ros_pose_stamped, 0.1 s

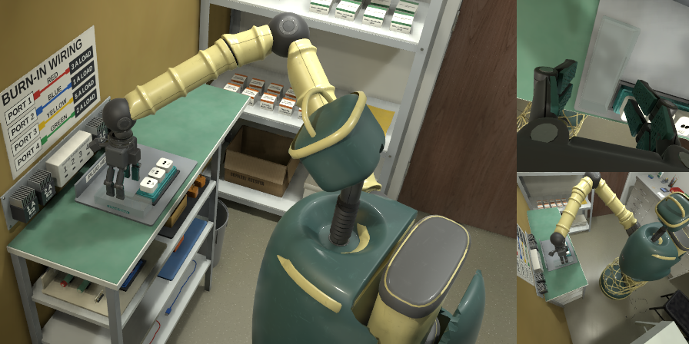R 707 -39 93, 1 0 -100, 27 -96 0, 76. Base. Camera -232 854 1203, 39 -67 -63, -82 -56 9
pose: {position: {x: 0.7072, y: -0.0391, z: 0.0935}, orientation: {x: -0.991, y: -0.136, z: -0.004, w: 0.001}}
gripper: {position: 0.0761}
base: {forward: 0.0000, left: 0.0000, turn_left: 0.000}

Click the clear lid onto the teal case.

pose: {position: {x: 0.7220, y: -0.0364, z: 0.0669}, orientation: {x: -0.991, y: -0.132, z: -0.001, w: 0.003}}
